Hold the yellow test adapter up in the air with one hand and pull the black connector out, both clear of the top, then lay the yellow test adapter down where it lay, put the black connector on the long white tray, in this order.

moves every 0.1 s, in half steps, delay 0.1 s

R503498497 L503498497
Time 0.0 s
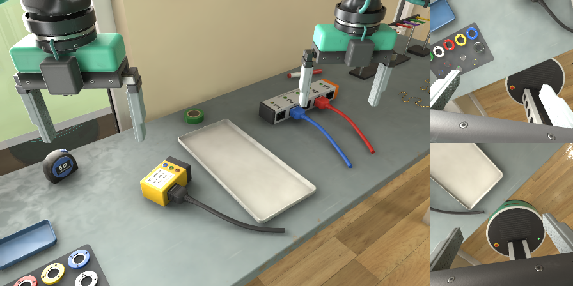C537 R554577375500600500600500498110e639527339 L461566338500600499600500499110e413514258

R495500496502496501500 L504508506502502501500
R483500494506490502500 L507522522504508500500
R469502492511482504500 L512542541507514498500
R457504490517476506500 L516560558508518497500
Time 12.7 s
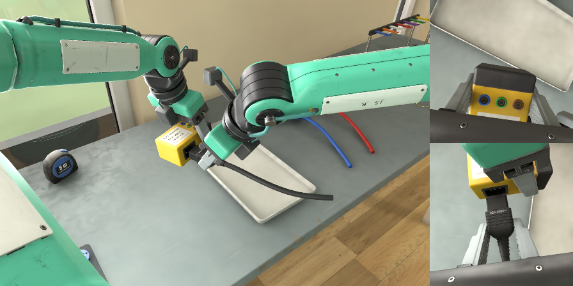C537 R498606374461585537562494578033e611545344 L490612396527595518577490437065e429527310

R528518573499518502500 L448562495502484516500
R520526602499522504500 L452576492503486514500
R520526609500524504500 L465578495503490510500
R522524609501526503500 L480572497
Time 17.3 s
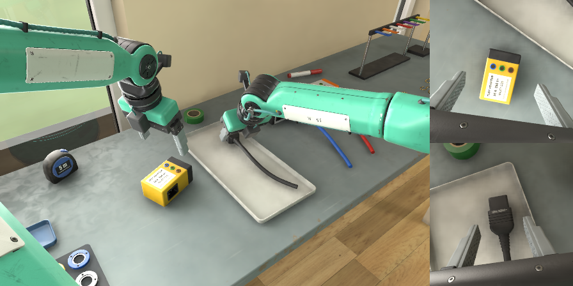C537 R513631432477583551591500542059e595569343 L474611391514596522584501446095e424523301

R513408477
R511414476
R507430481
R507450488
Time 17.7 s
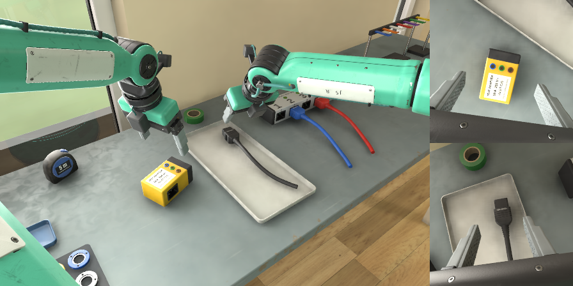C537 R515614428477583551591500542059e603558344 L474611391514596522584501446095e424524301

R505474491498498499500
hold
R503498497500500500500
hold
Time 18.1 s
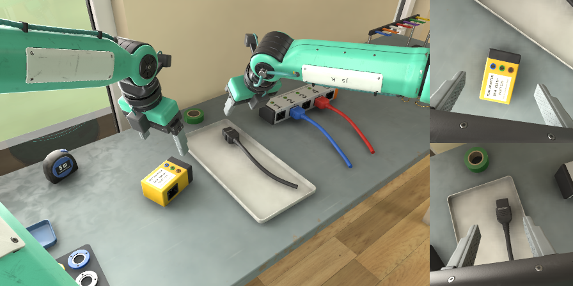C537 R515611427476583550591500542059e604556344 L474611391514596522584501446095e424524301

hold
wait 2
R503498499
hold
hold
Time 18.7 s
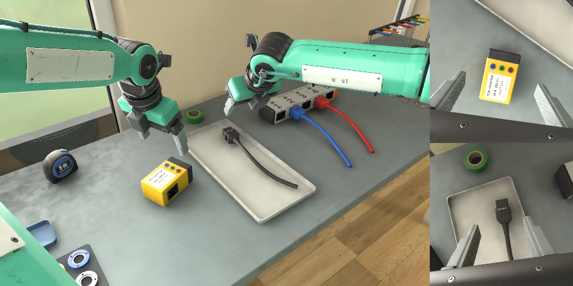C537 R515611428477583551591500542059e603556344 L474611391514596522584501446095e424524301

hold
hold
hold
hold
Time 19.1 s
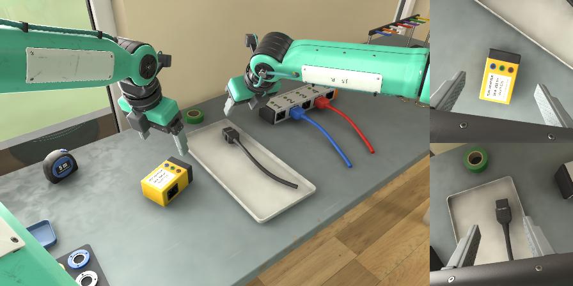C537 R515611427477583551591500542059e603556344 L474611391514596522584501446095e424524301

hold
hold
hold
hold
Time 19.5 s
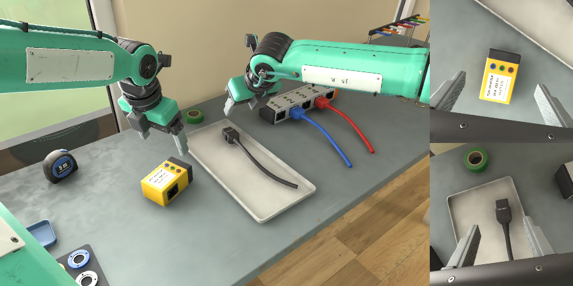C537 R515611427477583551591500542059e603556344 L474611391514596522584501446095e424524301

done
